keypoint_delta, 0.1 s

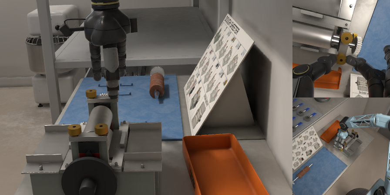R -91 307 914, 1 100 1, -14 -1 99, 17, tips 0 -21 175, 30 100 175, 0 19 177, -30 106 171. Camera 503, -1 35 94, 100 4 0

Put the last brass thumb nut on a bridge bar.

R498499501489500514511500483t500517493i500500500m500473488r500500500
